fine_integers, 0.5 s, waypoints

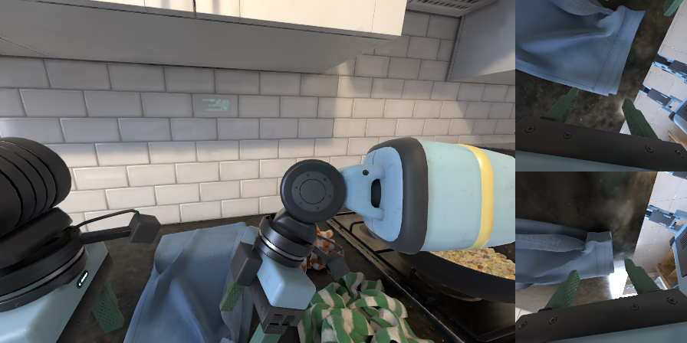R 413 29 1021, -17 44 -88, -94 -34 1, 77. L 378 177 1030, 8 -12 -99, -94 -33 -4, 75. Base. Head 0 15. Camera 230 0 1285, 97 0 -26, 0 -100 0
41330,2863,102131,-22974,16126,5802,7674,37835,17727,103043,25146,-17845,2054,7491,0,0,0,8,2617

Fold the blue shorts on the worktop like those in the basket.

41066,3113,101685,-22977,16143,5816,7674,36469,16315,101976,24971,-17637,1693,7791,7,7,0,11,2618
